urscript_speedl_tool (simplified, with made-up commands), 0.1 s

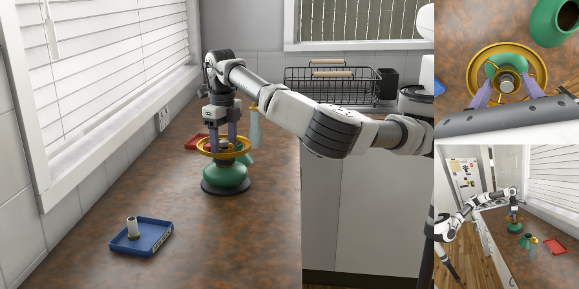R 2 398 1022, 0 100 0, 63 0 78, 63. Base. Camera 513, -1 36 93, 100 4 0

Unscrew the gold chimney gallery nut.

speedl(in_tool([0.000, 0.000, 0.000, 0.00, 0.01, -0.03]), a=5)
rq_move(158)
set_base([0.000, 0.000, 0.00])
